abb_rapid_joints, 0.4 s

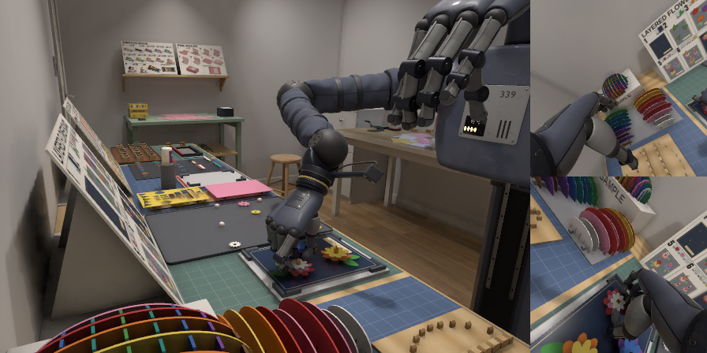R joints 84 28 -101 100 48 -58 66, 568 -30 24, 0 0 -100, 94 35 0, 22, tips 16 21 106, 17 72 108, 6 43 72, -9 40 63, -22 40 57. L joints 77 33 -35 103 51 -115 40, 563 206 315, 0 0 -100, -100 0 0, 96, tips 15 12 123, 21 -106 124, 4 -106 125, -13 -107 122, -28 -104 102. Torso joints 645. Base. Camera 896 445 345, -46 -85 -26, -88 48 2
T_ROB_R: MoveAbsJ [84.0,28.2,-101.1,99.8,47.9,-57.7,66.4], vmax, fine, tool0;
T_ROB_R: g_MoveTo 22.0;
T_ROB_R: Set_thumb [16.3,20.8,106.3];
T_ROB_R: Set_index [16.6,72.2,107.5];
T_ROB_R: Set_middle [6.4,43.3,71.8];
T_ROB_R: Set_ring [-9.5,39.7,62.9];
T_ROB_R: Set_little [-21.9,39.7,56.6];
T_ROB_L: MoveAbsJ [76.7,32.8,-34.6,103.0,51.3,-115.3,40.4], vmax, fine, tool0;
T_ROB_L: g_MoveTo 96.0;
T_ROB_L: Set_thumb [15.0,12.0,123.1];
T_ROB_L: Set_index [21.1,-105.7,124.2];
T_ROB_L: Set_middle [4.0,-106.2,125.3];
T_ROB_L: Set_ring [-12.6,-106.9,121.5];
T_ROB_L: Set_little [-28.2,-104.4,102.2];
Set_torso [645.4];
Set_base [0.0,0.0,0.0];

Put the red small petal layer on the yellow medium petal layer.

T_ROB_R: MoveAbsJ [86.8,32.7,-100.2,104.1,52.4,-56.3,60.0], vmax, fine, tool0;
T_ROB_R: Set_thumb [16.2,20.7,106.2];
T_ROB_R: Set_index [16.4,72.4,107.5];
T_ROB_R: Set_middle [6.4,43.3,73.8];
T_ROB_R: Set_ring [-9.5,40.6,66.5];
T_ROB_R: Set_little [-20.9,38.6,59.8];
T_ROB_L: MoveAbsJ [76.7,32.7,-34.6,103.0,51.3,-115.4,40.5], vmax, fine, tool0;
